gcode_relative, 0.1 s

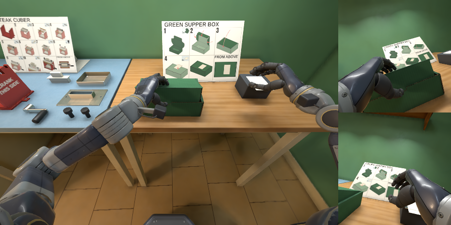R 540 -308 1018, 68 52 -52, 66 -14 73, 26, tips 15 28 124, 21 69 125, 4 68 125, -13 69 122, -28 71 109. L 507 15 975, 56 -47 -68, -77 1 -64, 63, tips 15 -8 124, 22 -84 126, 4 -88 125, -12 -90 122, -27 -88 109. Base. Head 0 45. Camera 114 -1 1271, 71 0 -71, 0 -100 0

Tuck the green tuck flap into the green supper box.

T1 G91 G1 X-4.4 Y-11.2 Z-0.9 A-2.4 B-1.2 C-2.5 S27.6
T2 G91 G1 X-2.4 Y-0.3 Z-2.4 A0.0 B3.0 C0.0 S62.0
